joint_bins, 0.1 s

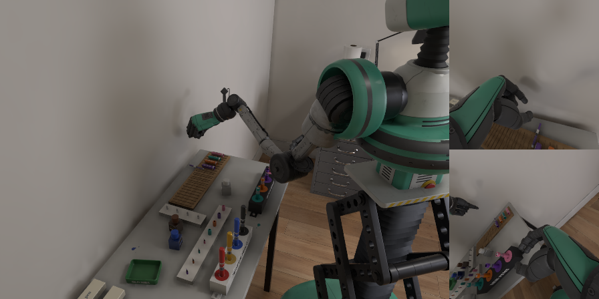R joints 23 18 -49 88 74 -43 43, 388 133 103, -45 84 -30, 86 31 -40, 26, tips 15 27 124, 24 67 125, 6 68 125, -10 40 67, -21 39 60. L joints 21 10 14 89 -41 -80 78, 511 515 152, 27 26 -93, 5 -96 -26, 8, tips 15 -31 125, 16 -63 126, 6 -44 74, -10 -40 67, -21 -39 60. Torso joints 324. Base. Camera -667 681 840, 82 -20 -54, -24 -97 0

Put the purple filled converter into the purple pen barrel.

128 128 128 128 128 128 128 68 128 128 128 128 128 128 128 128 128 128 128 128 128 128 128 135 130 123 117 127 116 149 21 128 128 128 128 128 128 128 128 128 128 128 128 128 128 128 128 128 128 128
